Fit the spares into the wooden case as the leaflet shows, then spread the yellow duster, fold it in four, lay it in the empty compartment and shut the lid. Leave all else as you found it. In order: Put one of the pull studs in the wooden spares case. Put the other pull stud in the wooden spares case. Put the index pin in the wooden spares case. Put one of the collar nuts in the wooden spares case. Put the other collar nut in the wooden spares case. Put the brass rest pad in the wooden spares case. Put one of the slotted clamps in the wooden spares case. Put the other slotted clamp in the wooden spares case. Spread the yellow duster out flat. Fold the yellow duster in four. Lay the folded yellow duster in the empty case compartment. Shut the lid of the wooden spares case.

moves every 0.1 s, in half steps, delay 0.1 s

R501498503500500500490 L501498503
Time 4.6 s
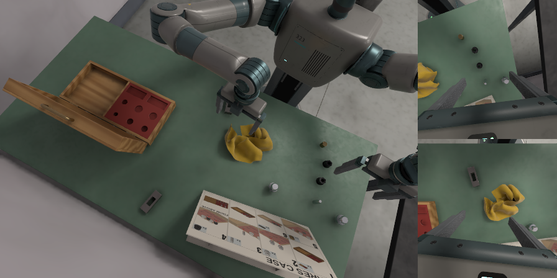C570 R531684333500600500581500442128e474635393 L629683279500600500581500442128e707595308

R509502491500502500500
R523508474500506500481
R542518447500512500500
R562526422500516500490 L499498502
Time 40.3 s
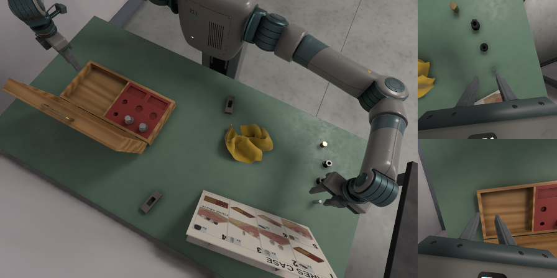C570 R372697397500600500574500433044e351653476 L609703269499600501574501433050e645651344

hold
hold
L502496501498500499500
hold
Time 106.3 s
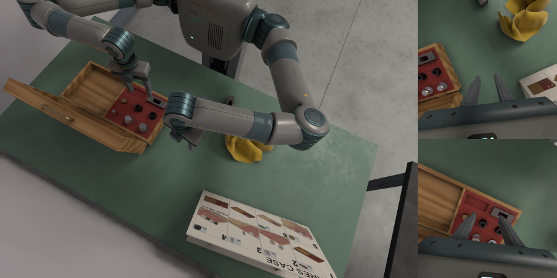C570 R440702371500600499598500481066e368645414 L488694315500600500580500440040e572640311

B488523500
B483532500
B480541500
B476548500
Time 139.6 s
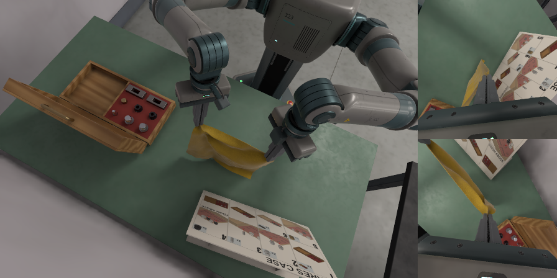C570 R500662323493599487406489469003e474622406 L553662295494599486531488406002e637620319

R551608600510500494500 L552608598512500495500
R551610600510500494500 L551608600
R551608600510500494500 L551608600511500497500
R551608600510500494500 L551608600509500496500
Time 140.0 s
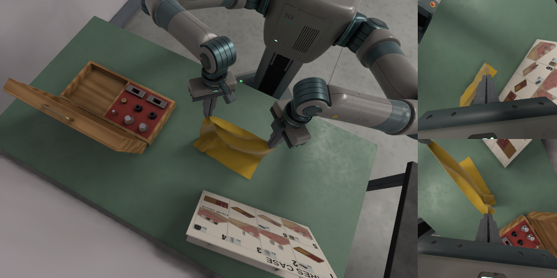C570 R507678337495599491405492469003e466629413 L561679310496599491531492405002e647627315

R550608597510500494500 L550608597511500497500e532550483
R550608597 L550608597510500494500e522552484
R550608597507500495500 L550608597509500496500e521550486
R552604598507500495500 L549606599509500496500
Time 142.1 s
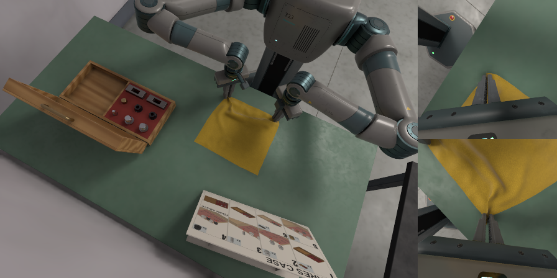C570 R530725383500600501405500468024e455651421 L583725355501600500531500405020e653652309

R493452512500498500500 L514454503500502500504
R485430503500488500500 L513430489500512500500
R474420486500476500500e495454527 L505420469500524500500
R463426455500458500500 L485424442500542500500
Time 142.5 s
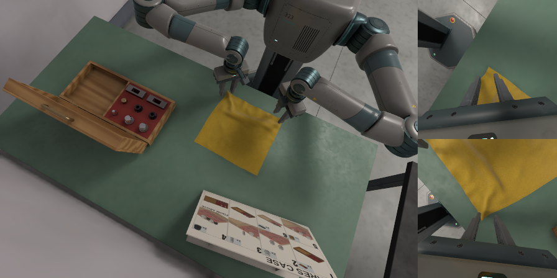C570 R529718383500600501406500466040e455648423 L585718355501600500528500404039e655649309

R455438428500444500500 L470438420500558500500
R451448410500432500497 L458448409500568500500
R448454402498428499500 L453454402500572500497
R448458402498426499500 L450458403499574502500
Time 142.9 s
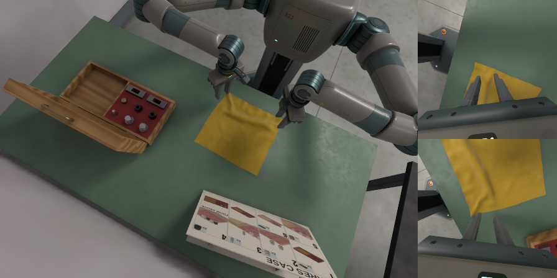C570 R522708373500600501420501440037e455644425 L580708343501600500499501400036e658645309

R451460406497428501500 L452460407499572502500e484496500
R459466419497438501500 L461466420499562502500
R468472437497452501500 L469472436499548502500
R482482461497470501500 L481482460499530502500
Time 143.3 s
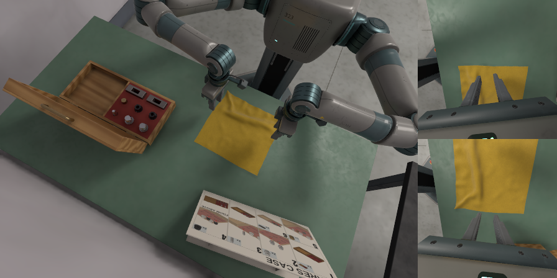C570 R514702357501600501449501414037e457644420 L573702328501600501461501408036e655645310

hold
L497496494497506501500
hold
R500498500
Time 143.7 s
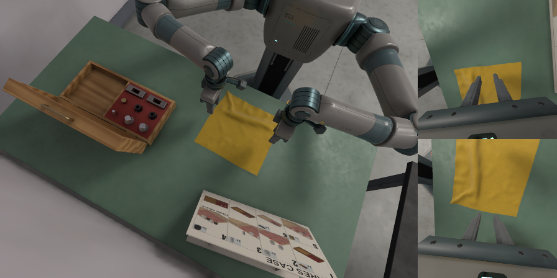C570 R513701355501600500455500411037e458644419 L571701325500600501455501411036e654644310

hold
R501502503 L502500501
R504516502500502500500e502502496 L499516497500502500500
R505534503502504501500 L497534494499506502500
R506556501501508503500 L494556490499508502500
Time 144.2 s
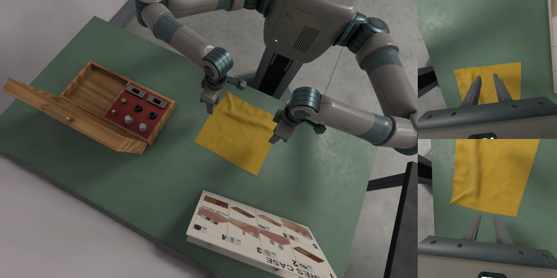C570 R512702355501600500455500411037e457644419 L571701325500600500455500411036e654645310

R506570501501508503500 L495570488499510502500
R505578503 L497576489
R505576503500504500500 L498576495
R503570504 L501572498500502500500
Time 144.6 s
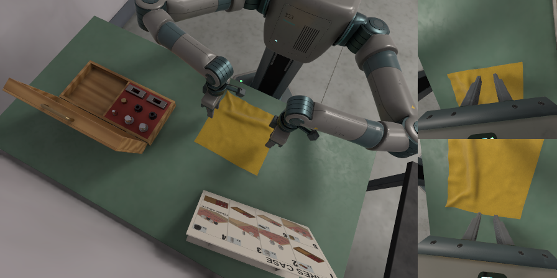C570 R513711355499600501451500413037e457648418 L570711323500600500451500413036e654651309

R504564502 L500564500
R501550503 L500550500
R502538501 L502538501
R502528501 L501528503
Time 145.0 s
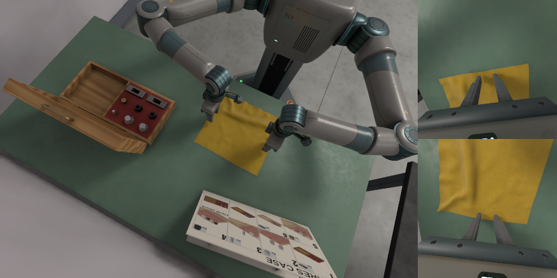C570 R513722355500600501450500413037e457655418 L570722323500600500450500413036e654658308

R501522503 L501522503
R501514503 L501516503
hold
hold
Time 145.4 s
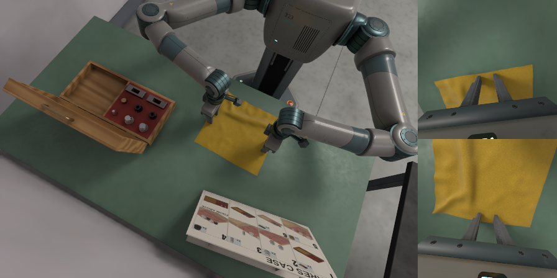C570 R513725355500600500450500413037e457656418 L570725323500600500450500413036e654660308

hold
R502506501 L502506501
R502508501500500500490 L502508501500500500490
R501508503500500500490 L502508501500500500490
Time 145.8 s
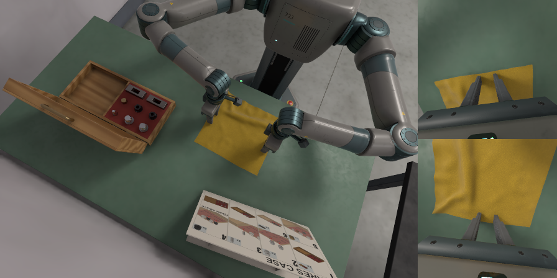C570 R513725355500600500450500413032e457657418 L570725323500600500450500413034e654660308

R499508502500500500490 L502508501500500500490
R499508502500500500490 L502508501500500500490
R500508500500500500491 L502508501500500500492
R500508500500500500491 L502508501500500500492
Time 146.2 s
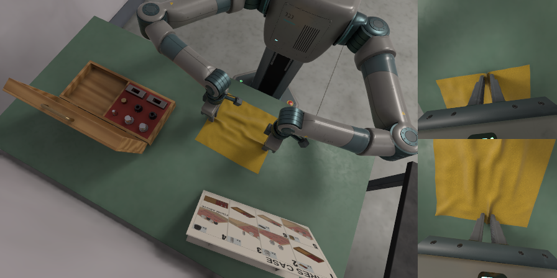C570 R513725355500600500450500413008e457657418 L570725323500600500450500413008e654660308

R500508500500500500495 L502508501500500500495
hold
R501508503
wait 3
R499484497 L498482495e497484501
R495458493 L497456489
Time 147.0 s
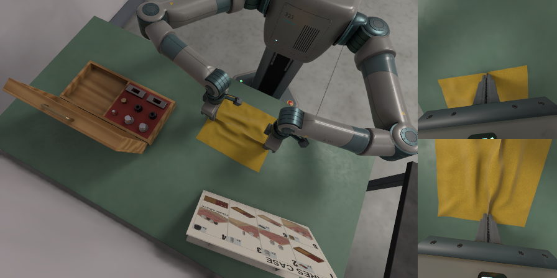C570 R513725355500600500450500413003e457657418 L570725323500600500450499413003e654660308

R489424483 L491424479
R483398473 L486398472
R475384457e518436483 L475386457500500500500
R467382444 L468382442
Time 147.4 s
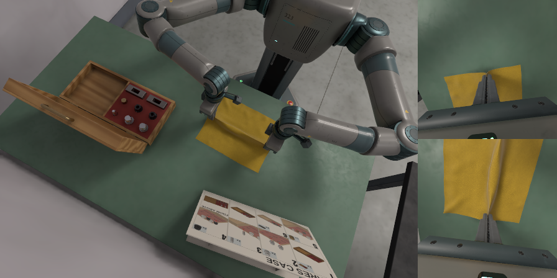C570 R512717353500600500450500413003e457652417 L569717320500600500450500413003e653654308

R461382429 L460382431
R457384423 L457384423
R456384422 L454384421e438436519
R456386422 L454386421
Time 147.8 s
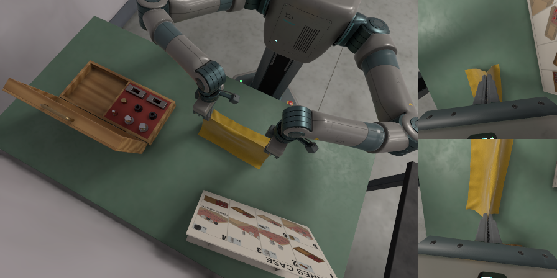C570 R506699343500600501450501413003e461643414 L563699310500600501450501413003e647645310

R459394428 L458394425e429432526
R467412439e545444463 L466412441e442432528
R485458474e525456486 L486458475e474456515
R506508510e500480509 L506506510e508488502
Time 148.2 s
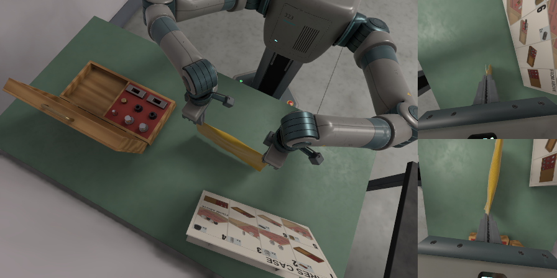C570 R499682330501600501450501413003e469632407 L556682297500600501450501413003e637633314

R524546540495500504500 L525546538494500503500e541516488
R532566555491500504500 L534566555491500504500
R537572563488500505500 L537574563490500506500
R539574566486500506500 L539574566489500508500
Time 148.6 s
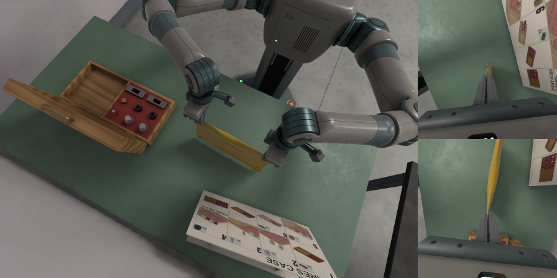C570 R501687334498600498450498413003e466632411 L558686301499600498450497413003e642634313

R539572566486500506500 L539572566488500510500
R538570565487500507500 L539570566486500509500
R538566565487500507500 L539568564486500509500
R537566563486500509500e475542525 L537566563486500509500
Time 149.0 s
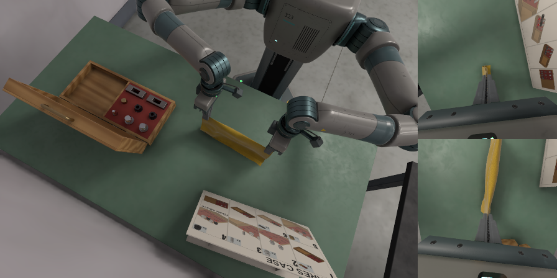C570 R507698343494599491451489414003e460637418 L564698311495599490450489414003e651639311

R537564563485500508500e480540521 L537564563486500509500e534542491
R537562563485500508500 L537562563486500509500
R537562563485500508500 L537562563486500509500
R537560563485500508500 L537562563486500509500
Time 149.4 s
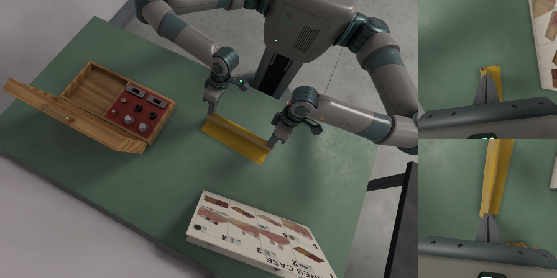C570 R513710354489598482451479415003e456644422 L570709321490598482451479415003e658646309

R537562563486500509500 L537562563486500509500
R536560560486500509500 L535560562486500509500
R534554555487500507500 L532554555487502507500
R527544546490500506500 L527544546490500506500
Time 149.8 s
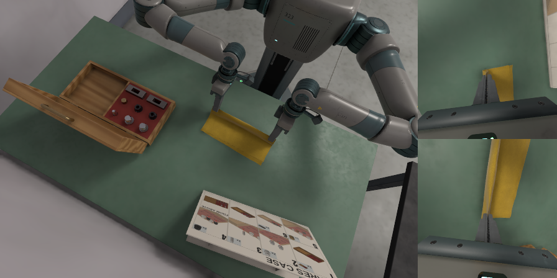C570 R518719363485595474453470417003e455649422 L575719331485595474453470417003e660651309

R519528533494500503500 L519528533
L511514517496500503500
L505506507
hold
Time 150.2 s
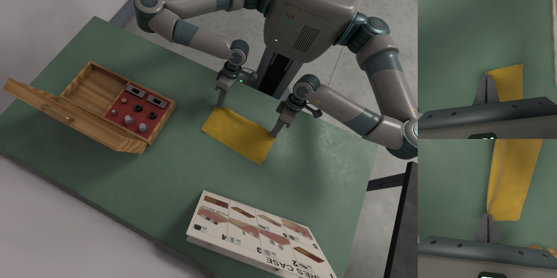C570 R521723368483594471453466418003e455651421 L578723335483594471453466418003e659654308

hold
hold
R502496501500500500522 L501496503500500500522
R502494501 L503490504500500500523
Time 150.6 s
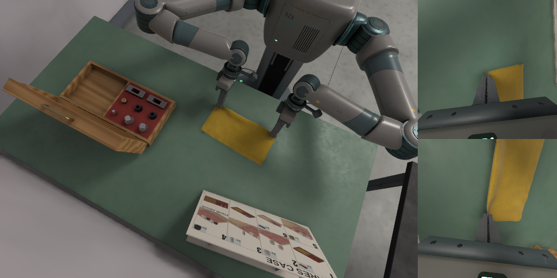C570 R521724368483594471453466418004e455652421 L578724335483594471453466418004e659654308

L507470513
R503492504 L508450520500502500500
R509476514509500496500 L492436519502516496500
R516456525516498491503 L469436511504532493504
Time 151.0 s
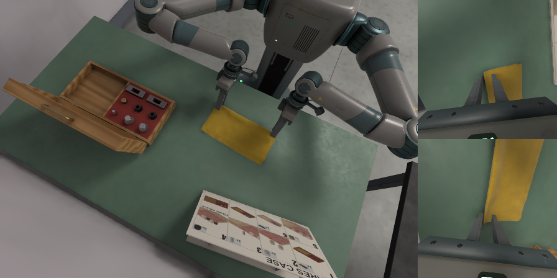C570 R521723369483594472453467418025e455651421 L578718337483594471452466419026e659650309

R528442524524490488500e505452503 L446450496508552489500
R537440515525476491500 L430464483510566485500
R545450497522458496500 L420476475510574485500
R548462483517440502504 L416482471512578486503e458496502
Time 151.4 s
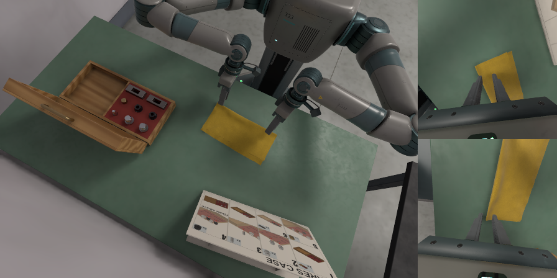C570 R525715371489598481457478412028e456646421 L570712336483596479431473433030e657646309

R549472472513428505500 L416484471512580486500e446502503
R547478468511422506500 L416484471513582484500
R547482464508420506500 L417482469510582485500
R547482464508420506503 L417484469510582485504
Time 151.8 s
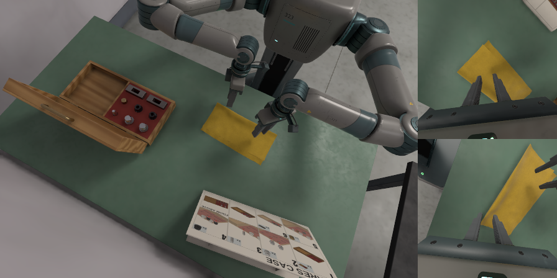C570 R532711367493599486493485401032e460642415 L557710331485599493407484466033e649646310

R547482464508420506500e535494451 L419484470510582485500
R547482464508420506500e537492452 L419484470510582485500
R547482464508420506500 L419482468510582485500
R547484464508420506504 L422482467510580485503
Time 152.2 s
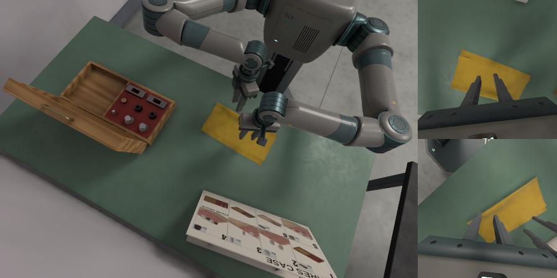C570 R539709361495599488535490407035e465641408 L545708326494600504401493508037e635647312

R547484464508420506500 L429484471510572485500
R547484464508420506500 L441488475508562489500
R544484465508424506500 L461492484506542492500
R539484469507430508500 L480494491502524496500
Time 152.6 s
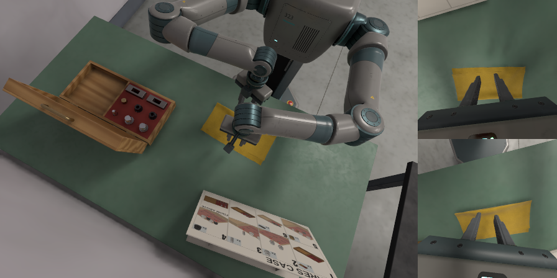C570 R546706355497600491571496429039e472640400 L534706322504599511410499544040e617648317

R530488478504450505500
hold
hold
hold
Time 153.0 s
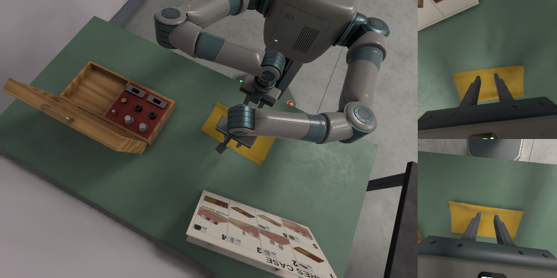C570 R550705352496600493587499450039e477640395 L532705321506599511413500550040e612648319

hold
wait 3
L504498502
L504498500
hold
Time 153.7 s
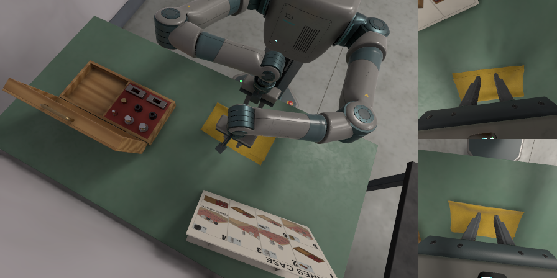C570 R550705352497600492587499450039e477641395 L532705321506599511413500550040e612648319

hold
hold
hold
R498518499499502502500 L504518509
R497538496501502503500e501520494 L505538516500502500500e503520495
